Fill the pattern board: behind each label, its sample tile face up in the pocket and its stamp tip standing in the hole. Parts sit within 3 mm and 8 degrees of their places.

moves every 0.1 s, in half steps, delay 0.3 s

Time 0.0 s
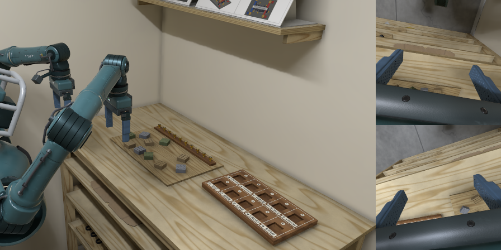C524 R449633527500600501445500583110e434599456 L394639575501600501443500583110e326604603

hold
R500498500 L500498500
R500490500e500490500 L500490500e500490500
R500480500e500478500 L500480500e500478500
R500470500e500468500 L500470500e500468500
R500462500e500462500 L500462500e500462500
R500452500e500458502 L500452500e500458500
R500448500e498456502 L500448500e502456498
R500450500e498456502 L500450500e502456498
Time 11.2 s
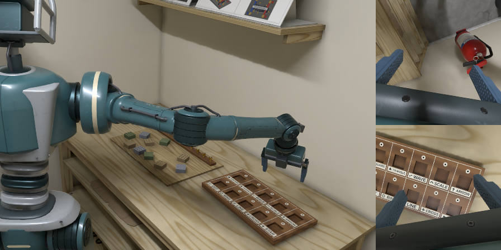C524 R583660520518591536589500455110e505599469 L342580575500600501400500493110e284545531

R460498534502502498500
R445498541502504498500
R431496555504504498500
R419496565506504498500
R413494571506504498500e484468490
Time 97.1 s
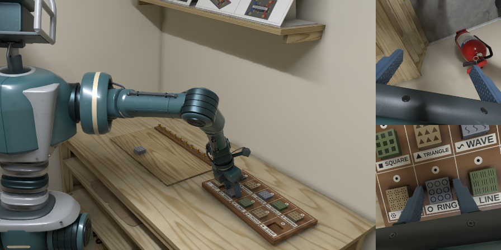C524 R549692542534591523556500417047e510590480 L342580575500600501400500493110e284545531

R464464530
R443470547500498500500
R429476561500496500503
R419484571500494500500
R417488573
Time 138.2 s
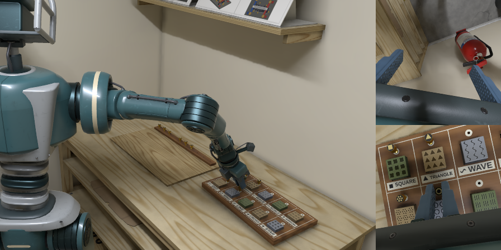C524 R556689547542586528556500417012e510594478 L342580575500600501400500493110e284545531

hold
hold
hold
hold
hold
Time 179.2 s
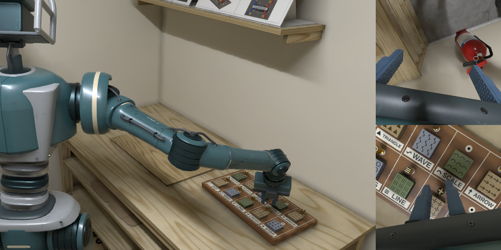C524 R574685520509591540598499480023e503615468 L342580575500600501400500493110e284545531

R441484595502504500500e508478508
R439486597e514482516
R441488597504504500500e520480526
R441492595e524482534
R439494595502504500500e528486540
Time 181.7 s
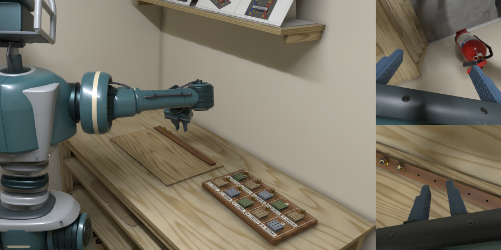C524 R499678641518588545593499464026e512607549 L342580576500600501400500493110e284545531

R455518573502502500500
R465518560502502500500
R475520542
R486520524
R494512510
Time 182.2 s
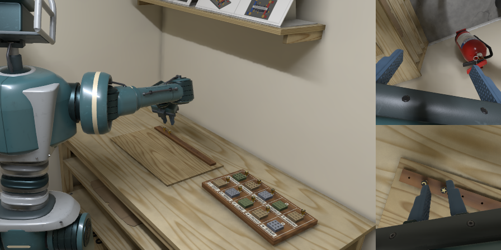C524 R485682664519587545592500461026e496611571 L342580576500600501400500493110e284545531

hold
R500500500
hold
R500502500500502500500
R500512500
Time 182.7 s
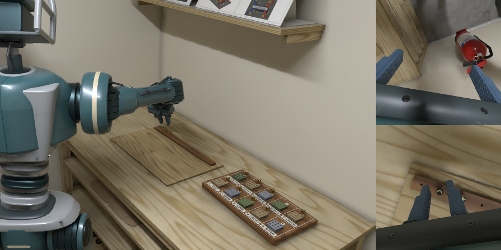C524 R481686670520587546592500461026e489614576 L342580575500600501400500493110e284545531

R498524500
R498526498
R500520500
R500512500
R498508500500500500481
R500504500
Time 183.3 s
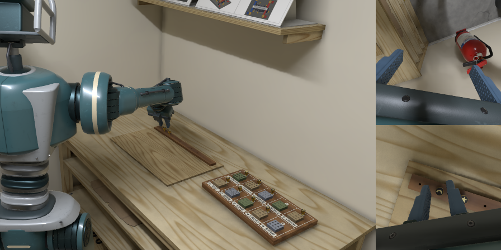C524 R481690670520587546592500460026e488616577 L342580576500600501400500493110e284545531

hold
hold
R500500500
hold
hold
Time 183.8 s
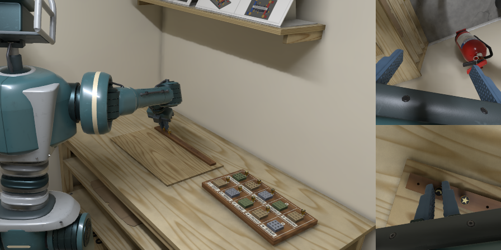C524 R481692670520587546592500460013e487617577 L342580575500600501400500493110e284545531

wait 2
R500486500
R502472498
R512458484
R526458466
R547462447
R559472429e571472431
R567480417e571472421
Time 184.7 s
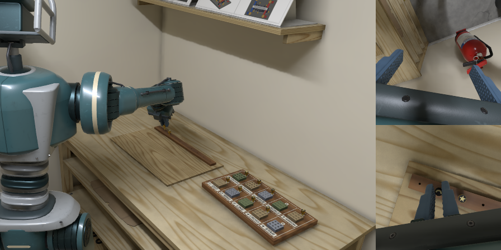C524 R482687669520587546592500460012e490614575 L342580576500600501400500493110e284545531

R571484413
R573488413
R573490413500502500500
R571492413
R571494413
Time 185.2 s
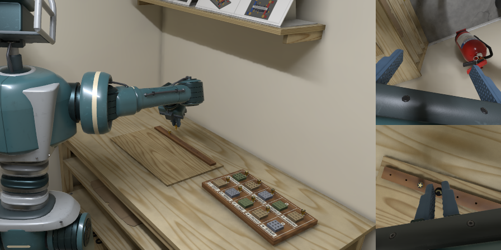C524 R497679651520586546592500460012e507608557 L342580575500600501400500493110e284545531

R573496411
R573496411
R573496411498502500500
R573496415
R573498413500502500500
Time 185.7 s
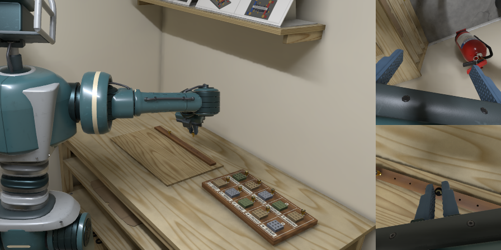C524 R516677628521586546591500459012e518606532 L342580575500600501400500493110e284545531

R573500413e499498412
R573500411e495500416
R573500413e491498424
R573500413500502500500e487496430
R573502413e485500438
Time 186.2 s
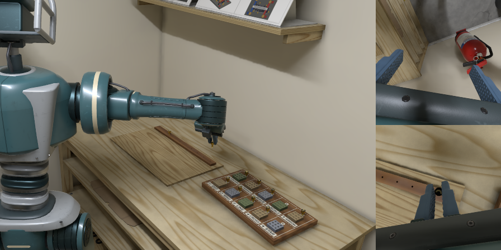C524 R535677605522586546591500458012e520604508 L342580576500600501400500493110e284545531

R573502413e483502442
R573504411e485504452
R573506413500502500500e485506458
R573506413e484514462
R573508413e486518470
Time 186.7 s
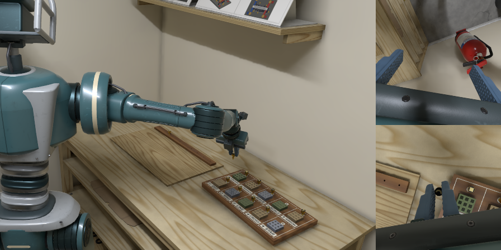C524 R554677582522586545590500457012e516604490 L342580575500600501400500493110e284545531

R573508413e486524474
R573510413498502500500e490528484
R571512413
R571514417
R567518421500500498500
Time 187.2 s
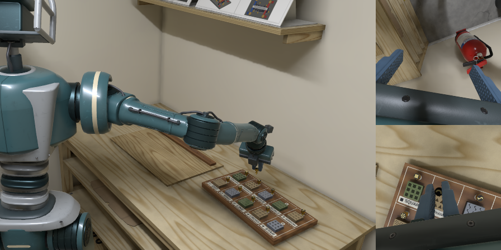C524 R573678558522586545590500456012e512608481 L342580575500600501400500493110e284545531

R557520435
R545522447
R530522464
R518522478
R508514492
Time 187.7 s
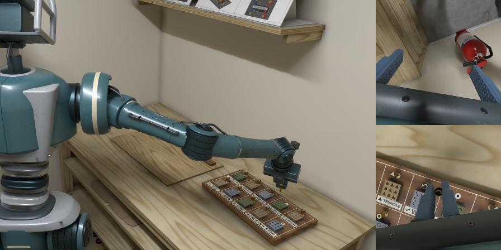C524 R590683537522586545590500456012e512616482 L342580575500600501400500493110e284545531

R502504496500502500500
R500500498
hold
hold
hold
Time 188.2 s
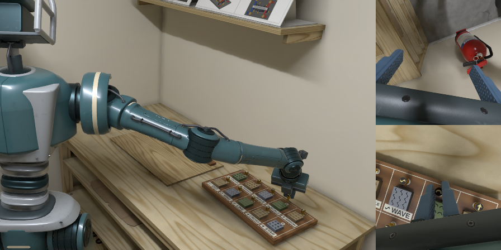C524 R595687532523586545589500455012e513620486 L342580576500600501400500493110e284545531

R498502498
R496504498
R496504498
R498506498
R500506500
R500506500
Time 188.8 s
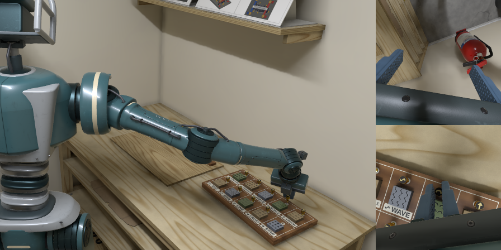C524 R594687532523586545589500455012e512620485 L342580575500600501400500493110e284545531

R500504502
R500506500
hold
hold
hold
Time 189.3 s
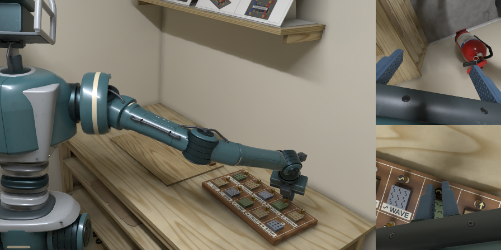C524 R594689531523587545589500455012e512620486 L342580575500600501400500493110e284545531

R500502500
R500506500
hold
R500504500500500500511
hold
hold
